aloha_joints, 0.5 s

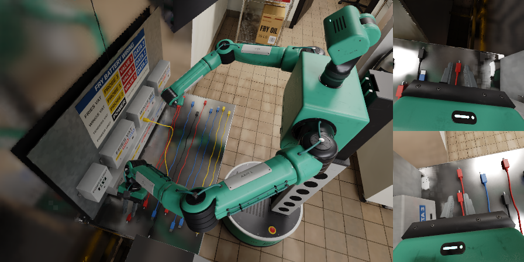R joints 79 13 -109 64 -113 96 -34, 686 -194 55, 1 -61 -79, -100 -1 -1, 25. L joints 82 42 -113 72 60 -82 129, 674 491 55, 2 61 -79, 100 -4 0, 28. Torso joints 642. Base. Camera 365 726 1043, 12 -60 -79, -96 -27 5
[1.432, 0.741, -1.976, 1.254, 1.050, -1.434, 2.245, 0.25, 1.387, 0.229, -1.911, 1.110, -1.965, 1.681, -0.601, 0.22, 0.642, 0.000, 0.000, 0.000]

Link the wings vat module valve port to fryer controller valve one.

[1.366, 0.702, -1.984, 1.170, 1.038, -1.363, 2.240, 0.25, 1.337, 0.219, -1.947, 1.080, -2.016, 1.601, -0.641, 0.23, 0.643, 0.000, 0.000, 0.000]
